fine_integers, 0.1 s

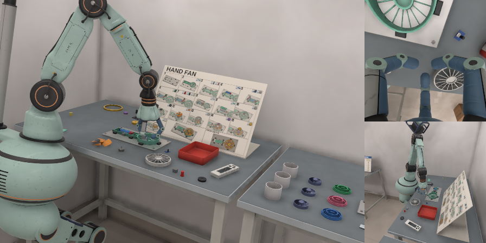R 224 -290 57, 3 -3 -100, -27 -96 2, 24, tips 0 -21 133, 17 10 132, -17 10 132. Base. Camera -1092 -1137 646, 84 44 -30, 49 -87 9
22411,-28961,5709,30820,-4292,533,2410,0,-2052,13251,1724,976,13205,-1716,992,13221,0,0,0

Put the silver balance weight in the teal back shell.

21429,-30746,5709,30403,-6842,567,2411,0,-2058,13197,1752,984,13221,-1744,999,13236,13,12,2
